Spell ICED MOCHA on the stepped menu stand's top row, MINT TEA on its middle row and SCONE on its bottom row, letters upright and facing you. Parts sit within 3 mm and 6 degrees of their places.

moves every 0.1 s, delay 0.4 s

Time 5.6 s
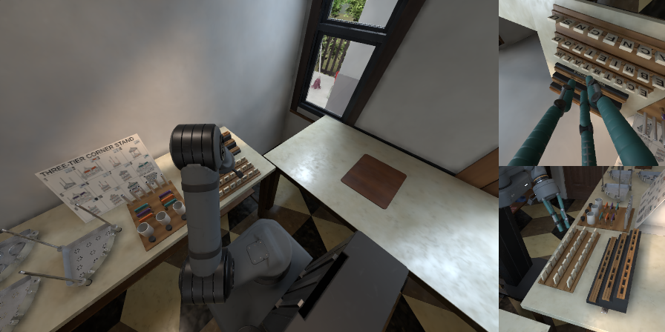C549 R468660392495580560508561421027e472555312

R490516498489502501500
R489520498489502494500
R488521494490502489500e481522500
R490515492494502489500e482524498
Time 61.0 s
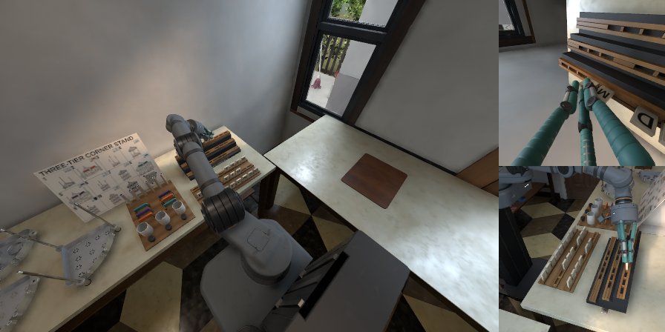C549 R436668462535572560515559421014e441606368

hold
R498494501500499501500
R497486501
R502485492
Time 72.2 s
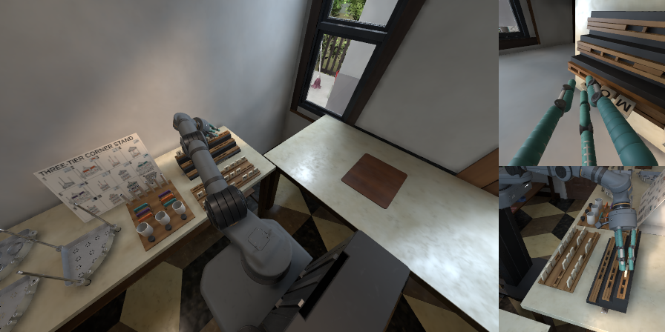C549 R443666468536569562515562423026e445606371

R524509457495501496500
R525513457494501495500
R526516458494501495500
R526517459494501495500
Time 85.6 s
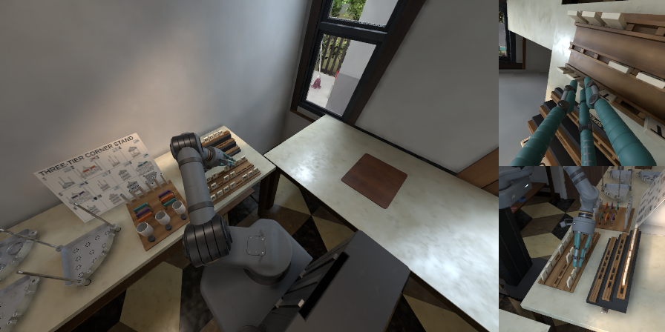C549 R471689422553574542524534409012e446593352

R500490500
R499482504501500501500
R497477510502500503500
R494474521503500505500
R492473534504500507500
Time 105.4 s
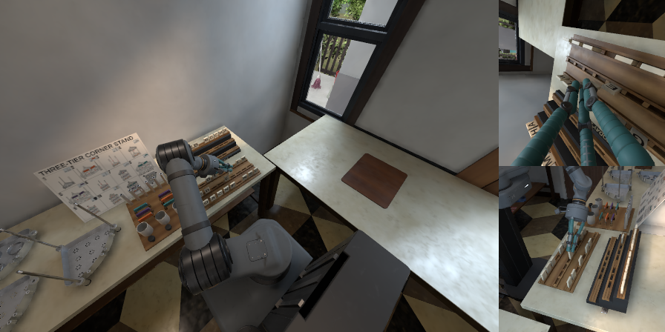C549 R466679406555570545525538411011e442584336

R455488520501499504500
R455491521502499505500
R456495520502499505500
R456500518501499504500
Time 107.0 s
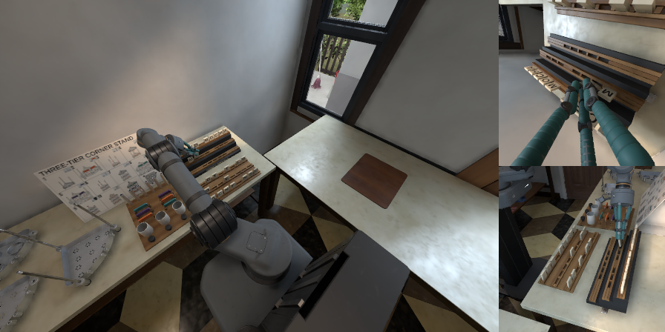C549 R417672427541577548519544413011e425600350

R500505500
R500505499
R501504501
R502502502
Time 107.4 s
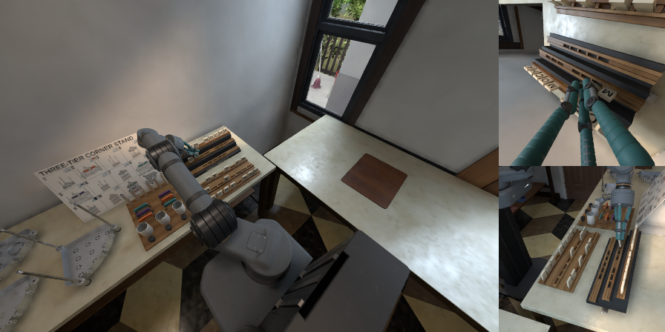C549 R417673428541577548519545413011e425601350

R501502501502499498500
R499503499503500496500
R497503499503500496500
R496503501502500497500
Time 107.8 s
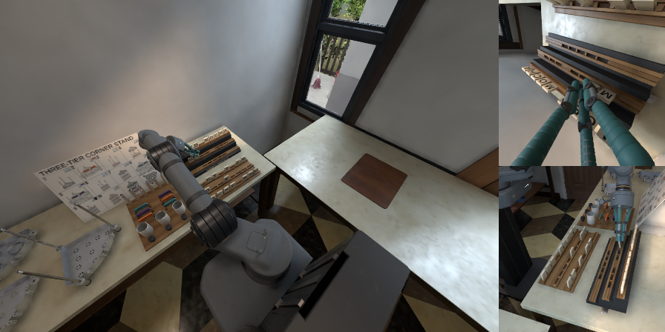C549 R418675428541577548519545413011e425602350

R496501502502500498500
R495501503502500499500
R495502503502500499500
R496503501502499499500
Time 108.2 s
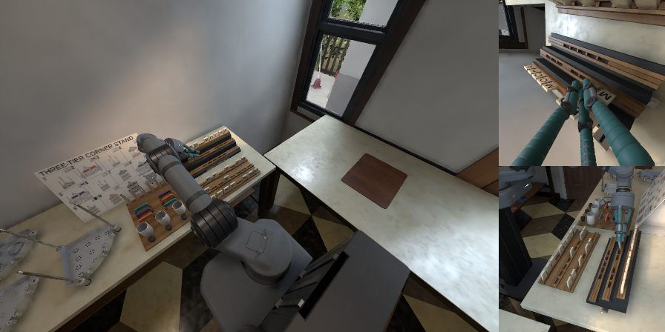C549 R417676428545573551522547414011e423606350

R497503500
R497502500501499500500
hold
hold
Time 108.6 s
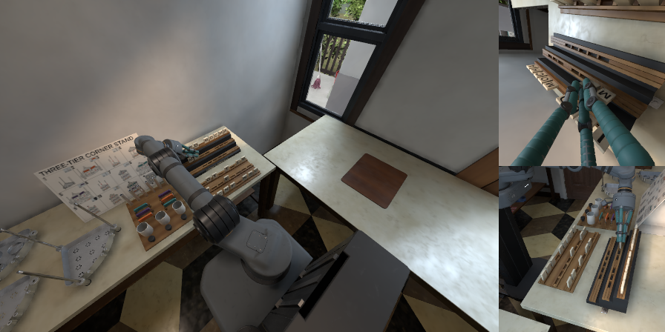C549 R416677428547571553523548415011e422610350

hold
R497500501500500501515
hold
hold
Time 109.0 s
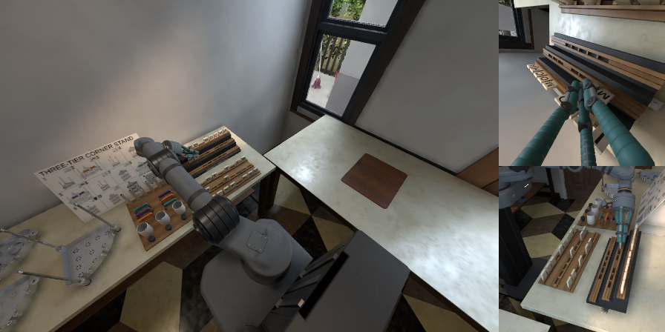C549 R416677428548570553524548416011e422610350

hold
R500500500
hold
R500497501
R500490501
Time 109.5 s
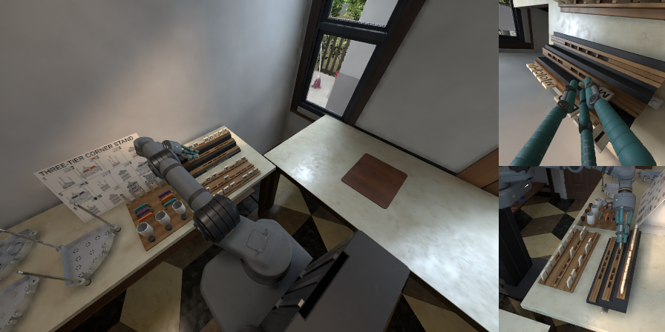C549 R415677428547570553523548416026e422611350

R504484496
R510483488499500499500e501473487
R518486477498500498500e503469479
R527492468498500498500
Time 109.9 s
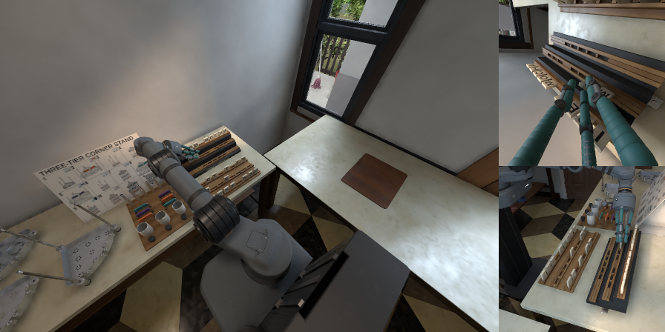C549 R415676429547570553523549416026e422609350

R533499463498501498500
R534504462498501497500
R533507463497501497500
R533509463497502497500
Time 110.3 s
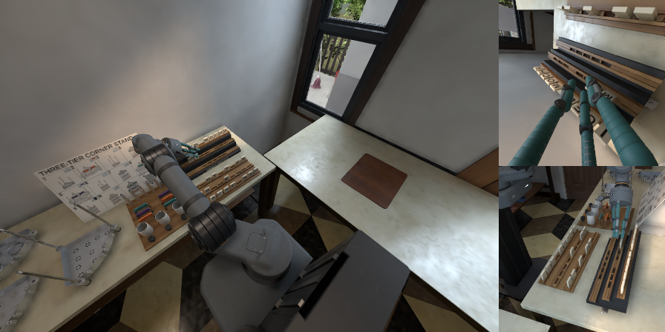C549 R421670422548571552524547415026e424595341

R533511463498502497500
R532512463498501497500e511493480
R532513463497501497500e512495481
R532514463497501497500
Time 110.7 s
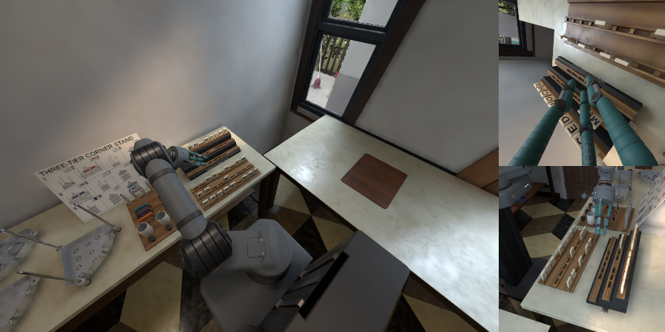C549 R435672406550571550526544414026e429585330

R530514466497502497500
R527514469497502497500
R522512475
R517509482499501498500
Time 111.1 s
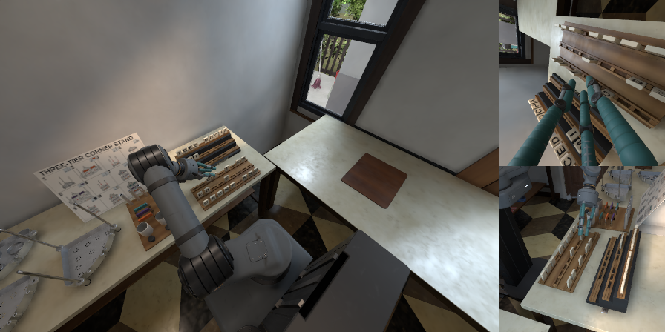C549 R449677390553570548526540412026e434582322

R510506489
R504503496
R500501499499500500500
R500500500
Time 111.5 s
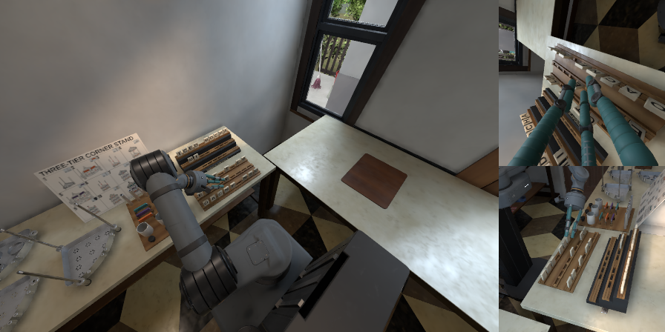C549 R460683377556570545526537411026e437582318

hold
R502503501
R505510502
R508513503
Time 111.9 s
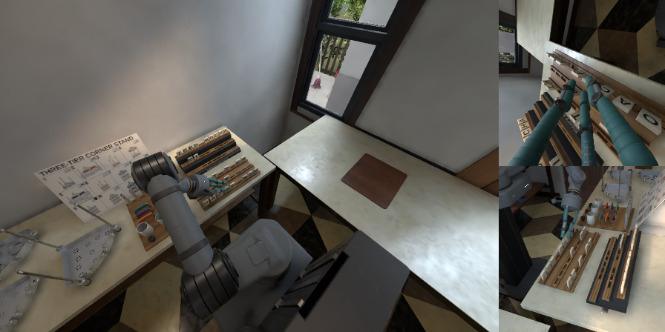C549 R462684375556570545526536411026e438583318

R507512504
R504507503
R501503501
hold
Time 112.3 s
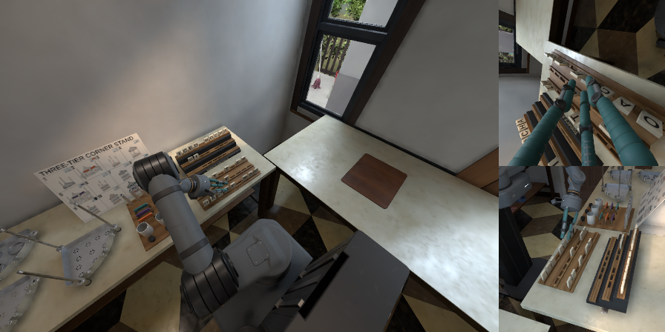C549 R463687376556570544526536410026e438585320

hold
R500500500500500500483
hold
hold
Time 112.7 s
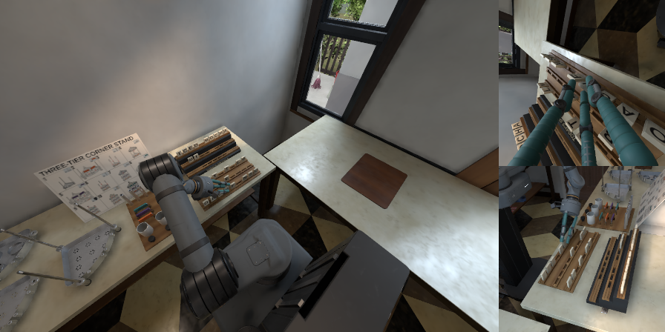C549 R465689377556570544526536410026e438587321

hold
hold
hold
R500496500500500500497
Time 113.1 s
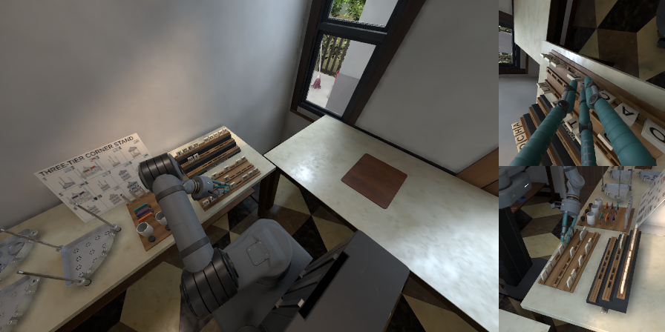C549 R465689377556570544526536410012e438587321

R500490500
R497484504
R492480512500500501500
R486479521500500502500
R480480530501500503500
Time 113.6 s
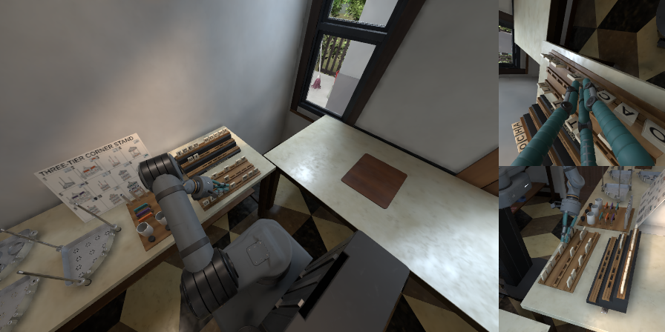C549 R465688377556570544526536410011e439585320

R475481536501499503500
R473483539500499504500e495501516
R473486539500499504500
R474487539501499504500
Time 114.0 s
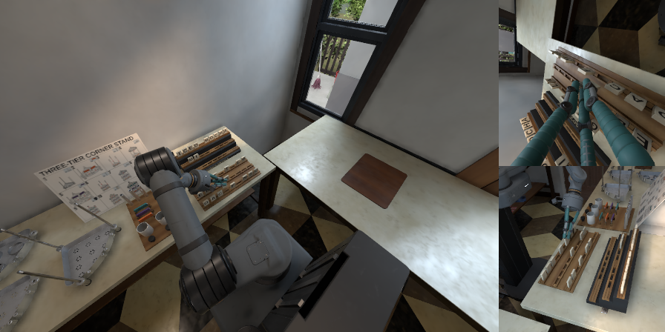C549 R460680383555571545526536411011e438580323

R473489539501499504500
R472491540501499504500
R472492540501499503500
R473493539501499503500
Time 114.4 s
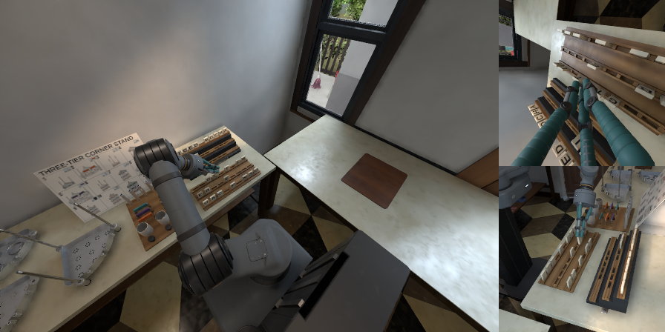C549 R449672400551574545524538411011e435580331

R473495539501499504500
R473498537501499504500
R477503532501499503500
R482508524501499503500
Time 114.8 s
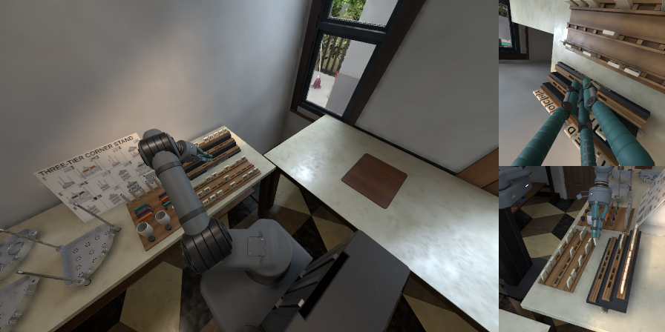C549 R437668417547576546523539411011e432586343

R489509514
R495508506
R498506501
R499503500
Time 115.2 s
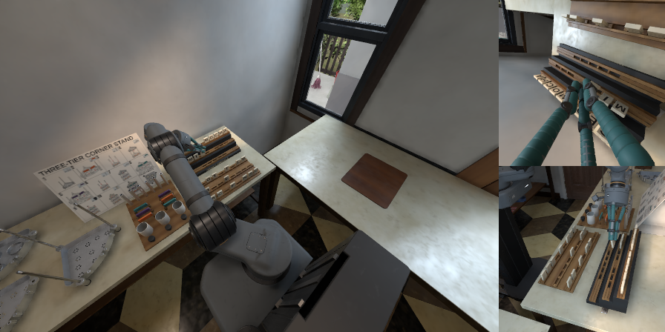C549 R426668431543578546522541411011e430596354

hold
R500500500501500501500
hold
R501500500500500500500
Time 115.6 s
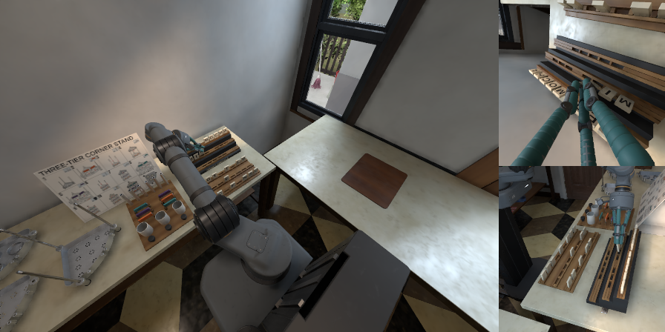C549 R424671434542578547521541412011e429599355

R500500500
R500501500
R499502500
R499504501
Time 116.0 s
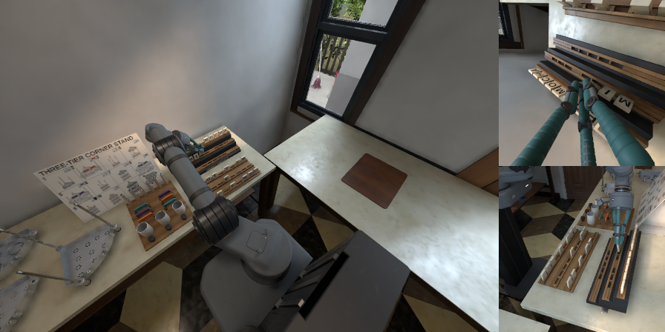C549 R424671434541578547521542412011e429599355

R500506502
R501506502
R500505500
R500504500
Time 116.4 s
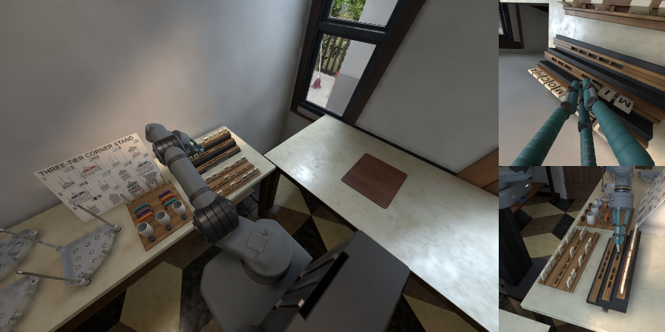C549 R424672434541578547521542412011e429600355

R502502501
R501501502502500498500
R499502500504500496500
R498503498505500494500
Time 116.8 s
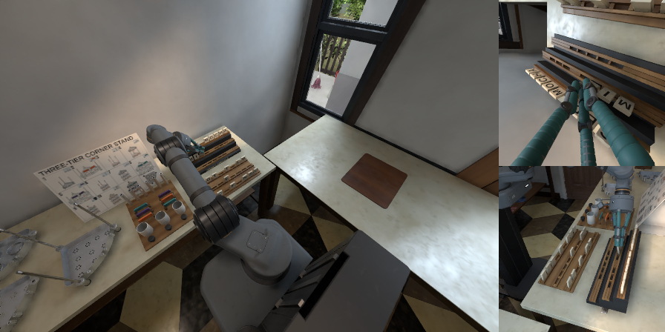C549 R424675434542578547521542412011e429601356

R497503499504500495500
R496502501503500497500
R496501502502500498500
R494502502501500498500
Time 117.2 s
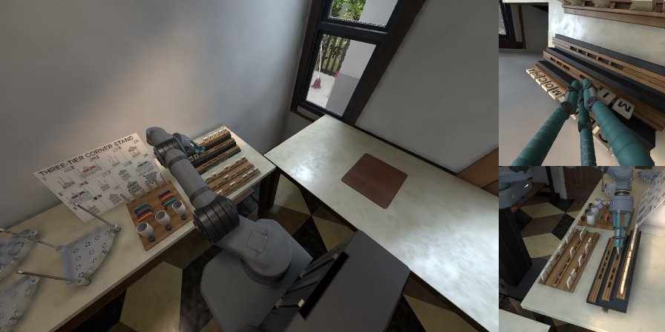C549 R424675434544574550523544413011e427604354

R495503502501499498500
R497504501502499499500
hold
hold
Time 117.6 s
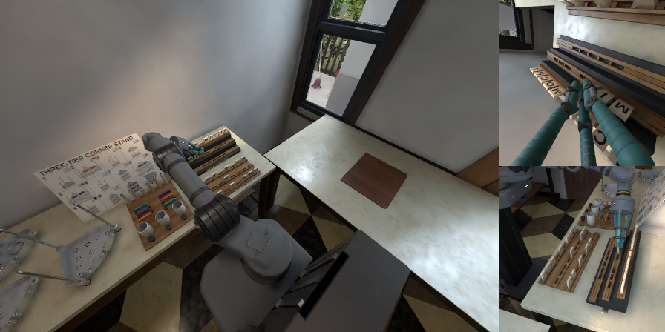C549 R423676434549570552525546415011e425610355

hold
R498501501500500501515
hold
hold
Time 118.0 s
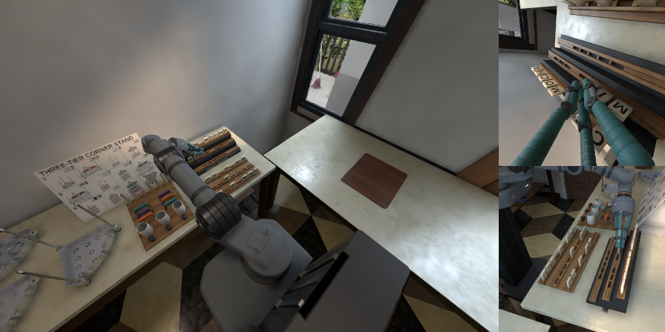C549 R423677434550568554526547416011e425611355

hold
hold
hold
R499496500
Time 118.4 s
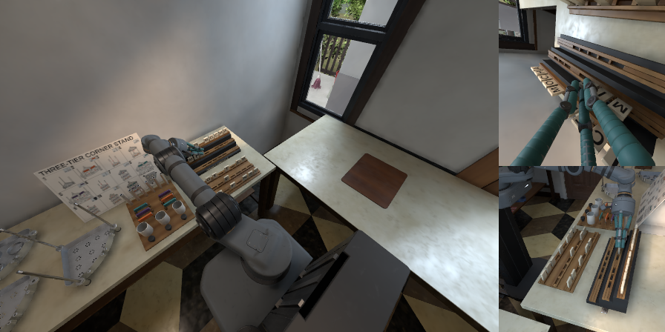C549 R422677434550568553526547416019e425611354

R499490500
R503483496500500499500
R510480487498500499500e500474486
R515486474497501498500e501466479
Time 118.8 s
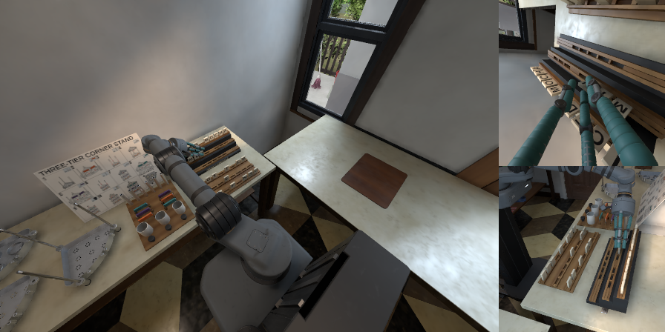C549 R422677434550569553526547416026e425611354

R522499461497501497500e502466474
R527512455496502497500e503476473
R528521455496502497500
R525524458496502497500
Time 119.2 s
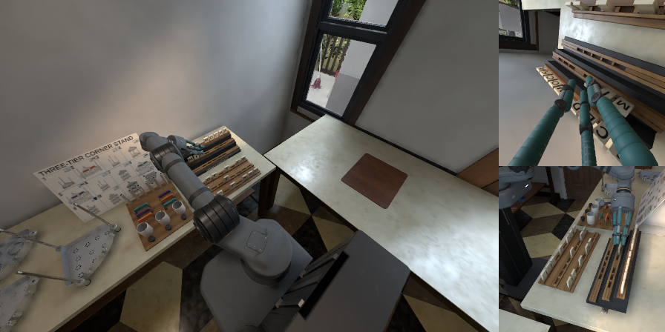C549 R425670430550569553526546415026e425600349

R523523463496502497500
R519519470497502497500
R514515477497502498500
R508509486498501499500
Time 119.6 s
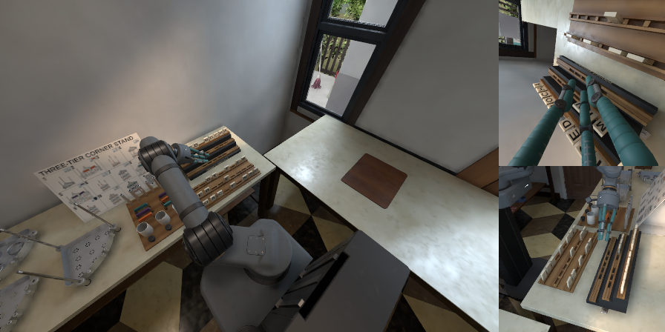C549 R436676412553569548527540413026e427592338

R503504495
hold
hold
hold
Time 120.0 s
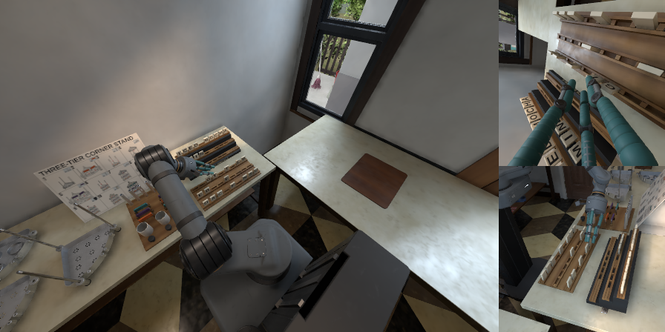C549 R443684400557569545526536411026e427592335

R503506501
R505512502
R505512504
R504509504
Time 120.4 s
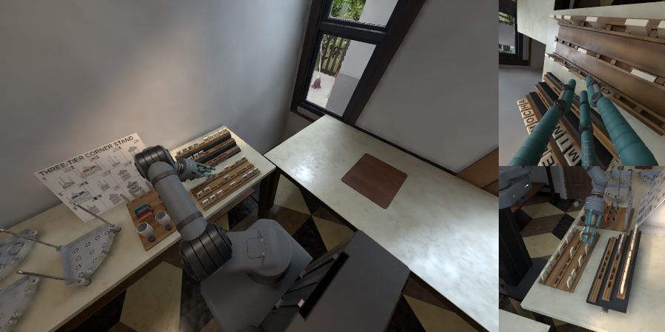C549 R443684400557569544526536410026e427592334

R503505501
R501502500
hold
hold
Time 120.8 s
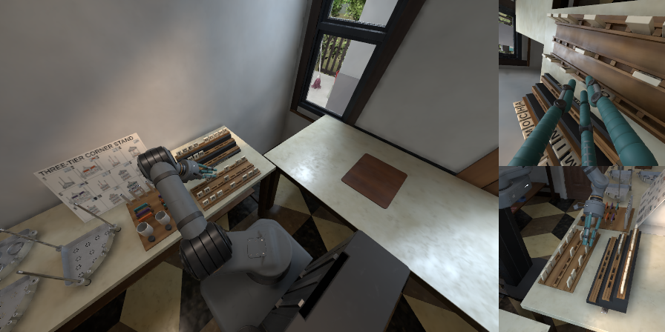C549 R445688401557569544526536410026e428595336

R500500500500500500483
hold
hold
hold
hold
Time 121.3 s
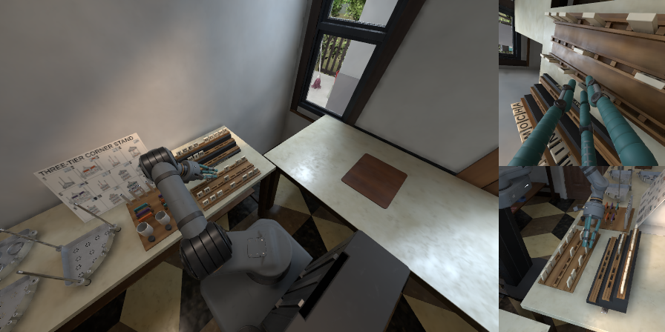C549 R445689401557569544526536410026e428596336

hold
R500499500
R500493501500500500497
R500486502
